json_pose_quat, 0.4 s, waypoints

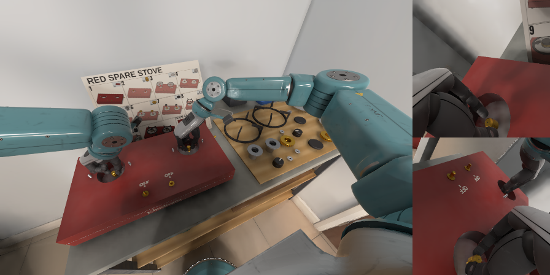R 503 -97 890, 0 0 -100, -1 100 0, 3, tips 15 34 124, 16 58 125, 7 45 63. L 501 153 892, 0 0 -100, -40 -92 0, 9, tips 15 -30 124, 15 -63 126, 6 -44 74. Base. Head -23 46. Camera 181 -31 1272, 64 -27 -72, -39 -92 0
{"right": {"position": [0.503, -0.097, 0.890], "rotation": [0.002, -0.004, 1.000, 0.001], "gripper": 0.003, "thumb": [0.015, 0.034, 0.124], "index": [0.016, 0.058, 0.125], "middle": [0.007, 0.045, 0.063]}, "left": {"position": [0.501, 0.153, 0.892], "rotation": [0.001, 0.979, -0.202, 0.000], "gripper": 0.009, "thumb": [0.015, -0.030, 0.124], "index": [0.015, -0.063, 0.126], "middle": [0.006, -0.044, 0.074]}, "base": [0.000, 0.000, 0.000], "head": [-0.398, 0.799]}

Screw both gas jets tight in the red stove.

{"right": {"position": [0.502, -0.097, 0.884], "gripper": 0.000, "thumb": [0.016, 0.040, 0.122], "index": [0.017, 0.053, 0.123]}, "left": {"position": [0.501, 0.153, 0.885], "thumb": [0.015, -0.029, 0.125], "index": [0.015, -0.064, 0.126]}, "head": [-0.396, 0.800]}
